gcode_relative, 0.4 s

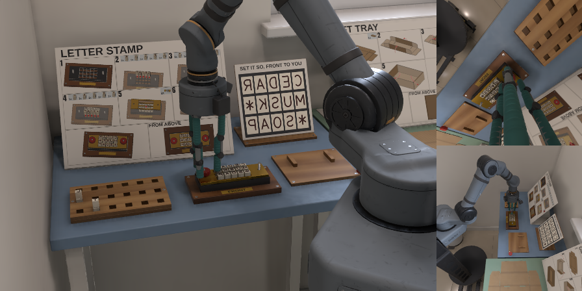R 520 -197 62, 1 0 -100, 79 61 1, 40. Base. Camera -56 813 658, 43 -80 -43, -89 -46 -2

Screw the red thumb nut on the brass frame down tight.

G91 G1 X-0.1 Y0.0 Z-1.0 A0.1 B0.1 C-17.8 S21.1
